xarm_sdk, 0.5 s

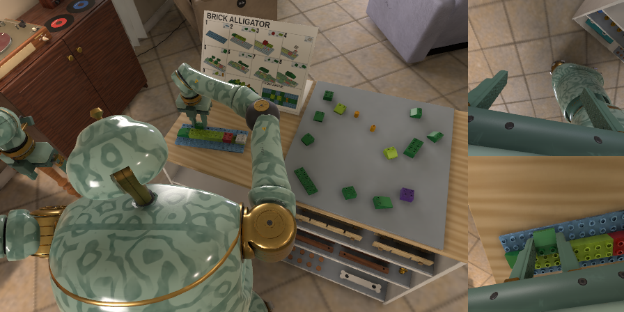R 642 4 39, 0 1 -100, -18 -98 -1, 30. L 335 354 196, 0 0 -100, 0 -100 0, 110. Base. Camera -67 -242 857, 56 11 -82, 5 -99 -11
right.set_servo_cartesian([641.7, 4.1, 39.0, -179.7, 0.3, -10.5])
right.set_gripper_position(234)
left.set_servo_cartesian([335.0, 353.6, 196.4, -180.0, 0.0, 0.1])
left.set_gripper_position(850)
base.move(0.0, 0.0, 0.0)

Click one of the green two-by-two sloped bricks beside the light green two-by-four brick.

right.set_servo_cartesian([639.7, 2.8, 31.1, -179.6, 0.2, -10.6])
right.set_gripper_position(3)
left.set_servo_cartesian([334.8, 353.4, 196.6, -180.0, 0.0, 0.1])
base.move(-0.1, 0.1, 0.0)
